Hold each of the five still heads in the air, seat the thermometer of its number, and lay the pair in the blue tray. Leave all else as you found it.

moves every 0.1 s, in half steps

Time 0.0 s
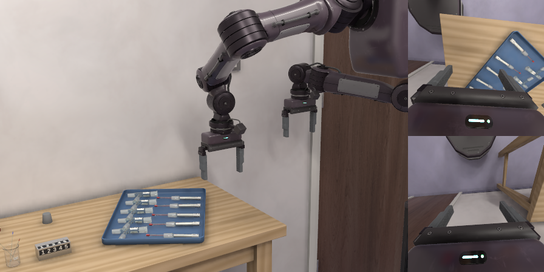C515 R582617696500600500414500449110e661576653 L510623605500600500414500449110e523518541

R502498498 L502498498
hold
hold
R504500500
R502500502504500502460e500500494 L504492498500502500460
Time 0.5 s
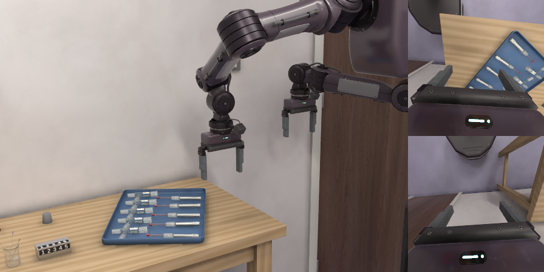C515 R582617696500600500414500449110e661576653 L510623605500600500414500449103e523517541

R496500506514500507460 L502486500498508500460e493494510
R487498511523500515460 L502478504494516500460e485488521
R481498519537500522460 L498468506490522497460
R475496523544498527460 L496458506488528497463
R471494522546496529460 L494450508488534499500e493520518
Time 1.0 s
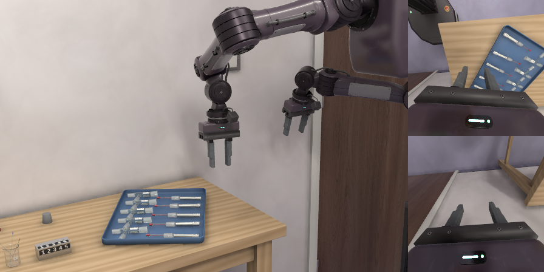C515 R576617701483594531414501449053e671577659 L509615607501600492405498468032e520516546

R471492518544496529470 L496452508490534499500e493520522
R477492513539494524500 L494460508492530500500e491506517
R481492511533494520500 L496466506496528500500e491492515
R481492509529492518500e499468554 L496468506496526502500e491482513
R480490507527490520500e493472544 L498468504498524504500e491480510
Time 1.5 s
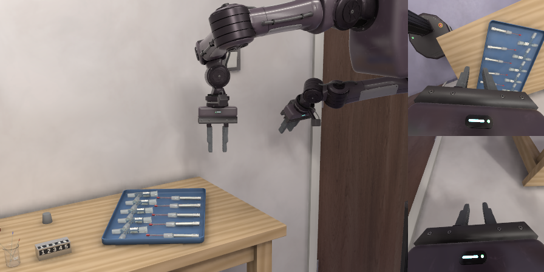C515 R569615704463573557417502444030e679568679 L507605610497599487400496495030e518514550

R478488503525488522500e492472540 L498468504500524504500e496480506
R478484501523484521500 L500468502500528504500e496480502
R472478494521476525500 L496464504502532508500
R467474488514470527500 L496462504503536512500
R465470476500466526500 L498462502505536514500
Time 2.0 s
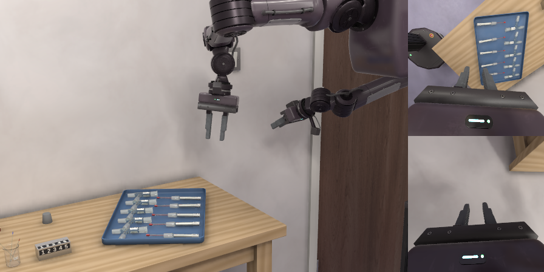C515 R561610703437551558431496428030e680563687 L506596611486599491404489525030e518506548

R470468468489464521500 L498462502507536516500
R474466464481464519500e535488514 L498464500507536518500
R476466464475466515500 L498466498507534518500
R474464460469466514500 L496468498509532521500e530446470
R473460452463462514500 L496468498509532521500e534450470
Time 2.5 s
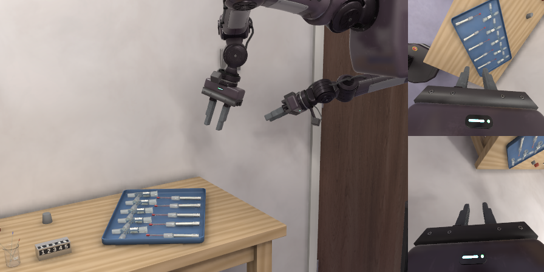C515 R552601693415547523460468414030e688560690 L504587611467594505420470552030e524491541

R475454448459462512500 L496468496507532522500e536454472
R475450446455462509500 L496468494505532524500
R473448444453464509500 L496468494503532522500
R471446444453466507500 L496466496501530522500
R467442446456468505500 L494468496499528522500
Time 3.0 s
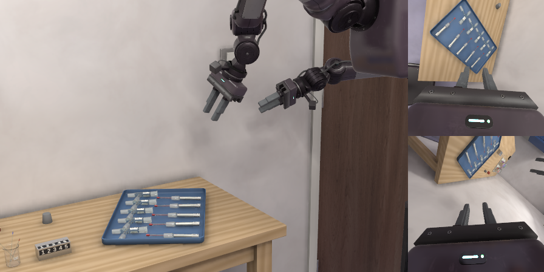C515 R545589680410539479489435425030e683557694 L502579610453586518445455570030e535478533

R469444450460470506500 L494472494495526520500
R474456460468478504500e452488505 L494478496495520514500
R482466471476486503500 L496484496495514510500e515508483
R485470475482488501500 L496486496494512508500e512546465
R483468475482488501500 L498484496494510508500e511576457
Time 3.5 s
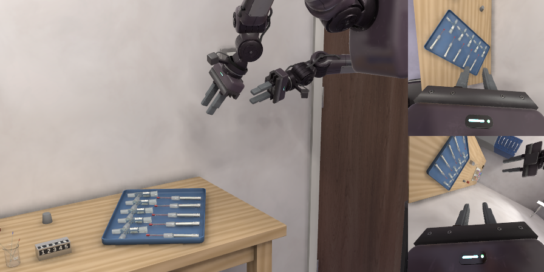C515 R537577670416526451505415447030e672555695 L500573609446581523465453581030e542477527

R480466471480488501500 L498484496492512508500e508584460
R468452460474484498500 L494480496484518507500e497558482
R453436449468480498500 L488474497476522507500
R445430447466480496500 L484474497474522504500
R443430448468482492500 L484474497474520500500
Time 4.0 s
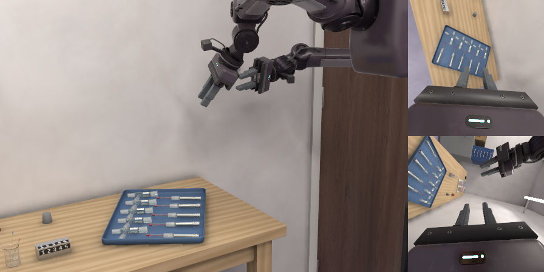C515 R524562658426511433509404474030e654550692 L496567608445582518484468593030e541489523

R443428448472486492500 L484474495470518496500
R443428446475488490500e413450473 L486474495468518496500e451504541
R443432450477488491500e416440469 L488476497470518494500e453506541
R445438457481490491500 L490480497472516492500e458510540
R456450465485494491500 L492484498478512493500e468496536
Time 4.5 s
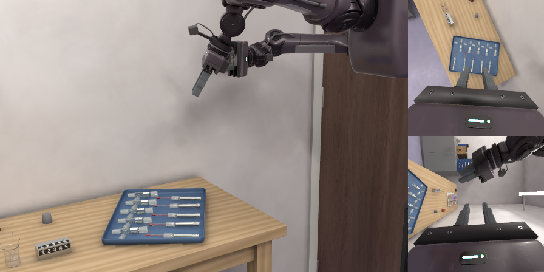C515 R507544645435501424503400496030e631537684 L492562607452587504499495600030e531491532

R471464474490496493500 L496488498486508495500e482480527
R491480487 L500492500e491486517
R502490494498500500500 L504496500498500500500e494496508
hold
R506498498500500500500
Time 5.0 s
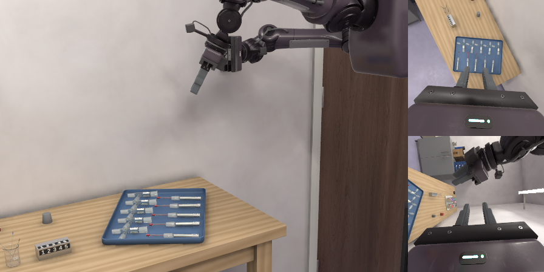C515 R504540643436500423500400500030e625531680 L491561607453588500501500600030e529487535

hold
R504504498 L502502498
R504510498e494506496 L502510498e498514502
R506518498e494518498 L504518498e498526502
R506526500e494526498 L504526500e498536502
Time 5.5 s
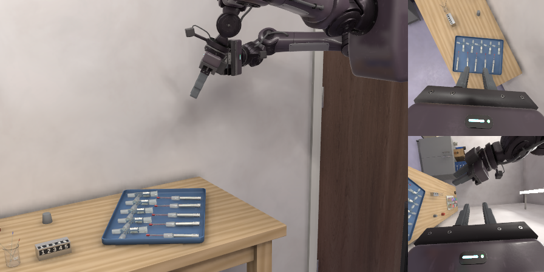C515 R504544643436500423500400500030e625534680 L491564607453588501501500600030e529490535

R506532500e494530496 L504532500e498540502
R504540498e494534496 L504540500e498544502
R504548496e494538494 L504546498e496546502
R506552498e492538492 L502552498e496546502
R506544498e494536494 L502546498e496544504
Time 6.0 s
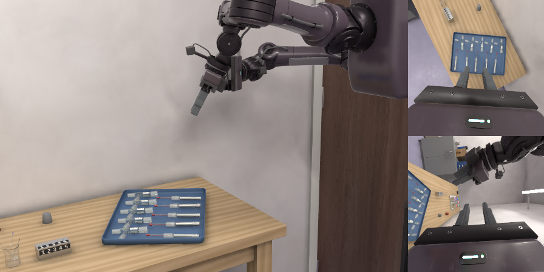C515 R504557643436500423500400500030e625545680 L491577607453588500501500600030e529501536

R504536498e494534496 L504538500e498542502
R506540498e494536496 L506540500e498546502
R506538500e494536496 L504538500e498546502
R504542500e494536496 L502540500e498546502
R504544498e494538496 L502544498e498548502
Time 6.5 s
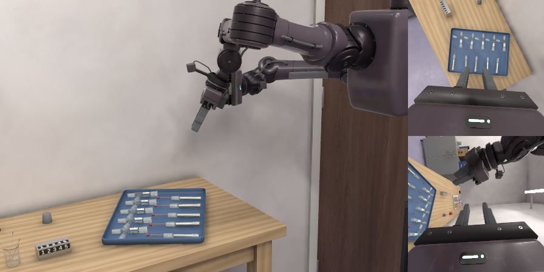C515 R504569643436500423500400500030e625557680 L491589607453588501501500600030e529513536

R504542496e494538496 L504544498e498548502
R506538498e494538496 L504538498e498546502
R506538498e494538496 L504538500e498546502
R506542498e494538496 L504542500e496548502
R504540498e494536496 L504540500e496546502
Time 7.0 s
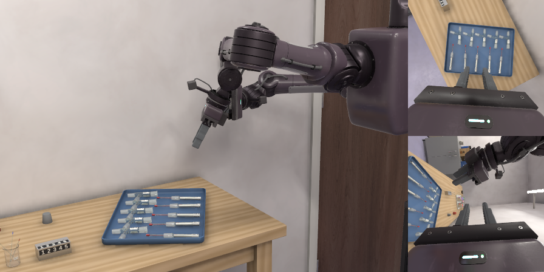C515 R504580643436500423500400500030e625569680 L491600607453588501501500600030e529525536

R504540498e494536496 L502538498e498546502
R504540498e494536496 L502540498e498544502
R506540498e494538496 L504542498e498544502
R506540498e494538496 L504542500e498546502
R504538498e496536496 L502538500e498546502
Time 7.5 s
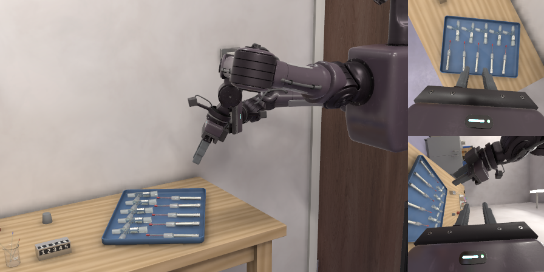C515 R504593643436500423500400500030e625581680 L491613607453588501501500600030e529537536

R504540498e494536496 L502540500e498546502
R504542498e494538496 L504542498e498546502
R504540498e496538496 L504540498e498548502
R506538498e496538498 L502538500e498546502
R506540500e496538496 L502540500e498544502
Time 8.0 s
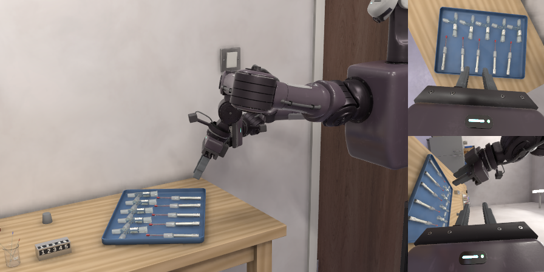C515 R504604643436500423500400500030e625593680 L491625607453588501501500600030e529549536

R504542500e494538496 L504542498e498546502
R504536498e496536498 L504536498e498548500
R504528498e496534500 L502528500e498544500
R504520498e496524498 L502520500e498532502
R504512498e496512496 L502512498e498520502
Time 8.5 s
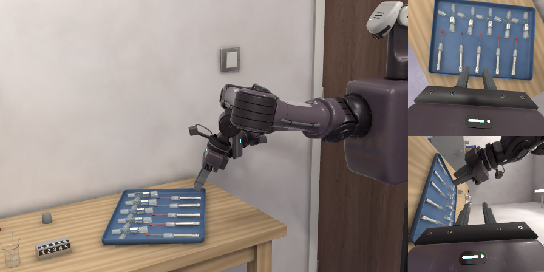C515 R504613643436500423500400500030e625603680 L491633607453588501501500600030e529559535

hold
hold
hold
L504500500
hold
R504500500 L500500500
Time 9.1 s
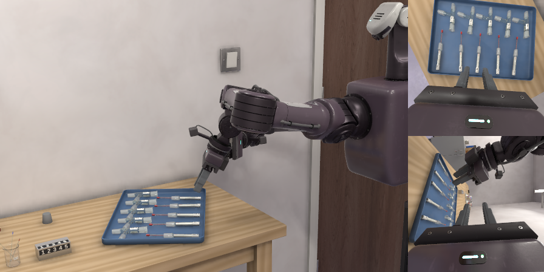C515 R504613643436500423500400500030e625604680 L491633607453588500501500600030e529560536

R504512500 L488504503500500502500e494500508
R504526500 L471510510e485504517
R502532500e496500494 L451516517500498502500e472526524
R502530500e498498496 L434520524502496502500
R504518500 L424522525500496504500
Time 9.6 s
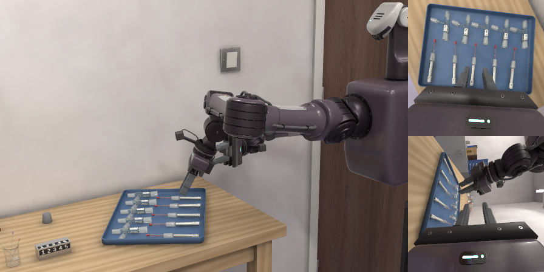C515 R504620643436500423500400500030e625604680 L478638612452588500499500600030e524565540

L422524525500496504500
L424524527500498504500
L430520524500498504500
L447516519500498504500
L463510512
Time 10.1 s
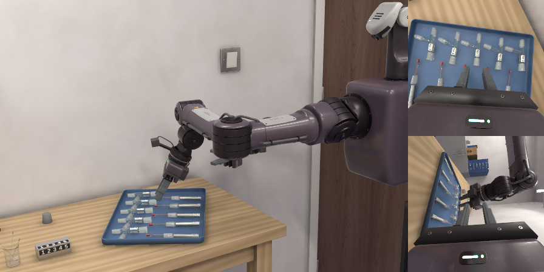C515 R504621643436500423500400500030e625605680 L461644618451587498497501600030e517580550

L482502505
L496498502502498502500
hold
L502498500
hold
hold
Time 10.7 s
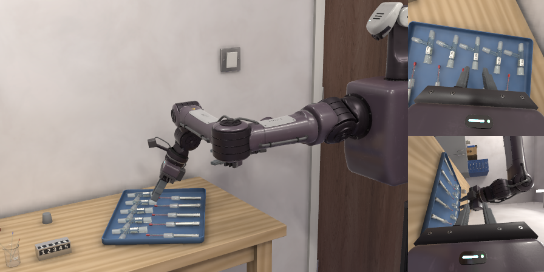C515 R504621643436500423500400500030e625605680 L458645619450586498496500600030e517581551

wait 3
R508496496 L506496498
hold
R506496498 L504496498
hold
hold
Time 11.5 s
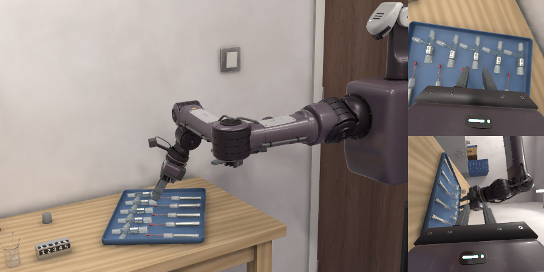C515 R504620643436500423500400500030e626605680 L458644619450586498496500600030e517581551

L502500498500502500496
L494516498
L484534497500502500500
L478542497500504500500
R504498498 L480540497
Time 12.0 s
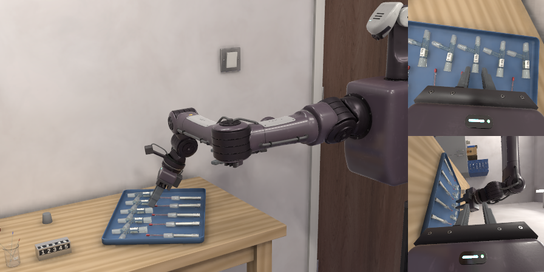C515 R504620643436500423500400500030e626605680 L455651619450587499498500600026e517582551

L490524495
hold
hold
hold
L502498500
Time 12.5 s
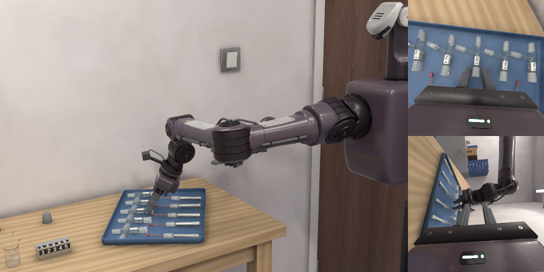C515 R504620643436500423500400500030e626605680 L453654618450586499498500600026e517582551

L502500500
L502502500
L504504498
L504506498
L502504498
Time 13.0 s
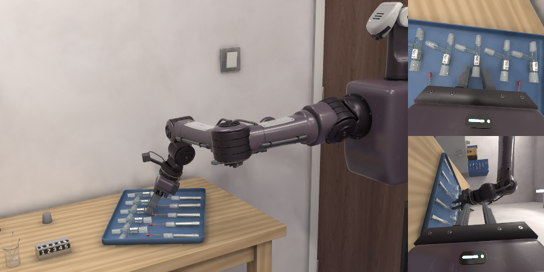C515 R504620643436500423500400500030e626605680 L453655618450587499498500600026e517583551

L502504500
L502506500
L502498500
hold
hold
